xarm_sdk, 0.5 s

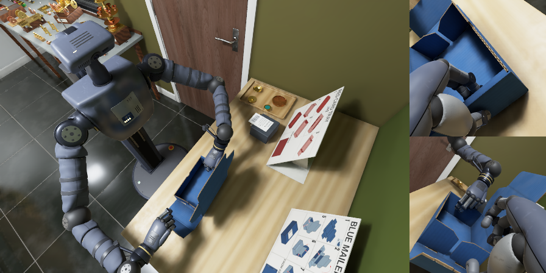R 513 -231 126, -6 57 -82, -9 81 58, 30, tips 16 16 107, 16 78 107, 6 44 74, -10 40 66, -21 39 60. L 489 89 43, 0 4 -100, 2 100 4, 3, tips 16 -36 124, 24 -55 123, 6 -53 122, -10 -43 56, -22 -42 51. Base. Camera 778 -205 969, -39 37 -84, 79 60 -9
right.set_servo_cartesian([512.5, -231.3, 126.1, 144.8, -0.2, -173.8])
right.set_gripper_position(265)
right.move_thumb(15.9, 15.8, 106.9)
right.move_index(16.3, 77.8, 107.5)
right.move_middle(6.3, 43.7, 74.3)
right.move_ring(-9.8, 40.0, 66.0)
right.move_little(-21.3, 39.0, 59.9)
left.set_servo_cartesian([489.2, 89.2, 42.8, 177.9, 0.2, 179.1])
left.set_gripper_position(30)
left.move_thumb(16.3, -35.6, 123.9)
left.move_index(24.3, -54.6, 123.2)
left.move_middle(6.1, -53.4, 122.5)
left.move_ring(-9.8, -43.1, 55.8)
left.move_little(-21.7, -41.8, 51.4)
base.move(0.0, 0.0, 0.0)

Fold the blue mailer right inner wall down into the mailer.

right.set_servo_cartesian([535.1, -318.7, 104.0, 144.9, -0.3, -173.8])
right.set_gripper_position(267)
right.move_thumb(16.5, 15.6, 106.8)
right.move_index(16.3, 77.8, 107.4)
right.move_middle(6.4, 43.6, 74.5)
right.move_ring(-9.9, 40.1, 65.8)
right.move_little(-21.1, 39.0, 60.0)
left.set_servo_cartesian([487.9, 87.8, 37.0, 177.9, -0.1, 178.7])
left.set_gripper_position(0)
left.move_thumb(14.9, -66.6, 109.8)
left.move_index(20.9, -41.4, 116.8)
left.move_middle(5.4, -45.5, 118.5)
left.move_ring(-10.0, -43.1, 55.9)
left.move_little(-21.2, -41.8, 51.3)
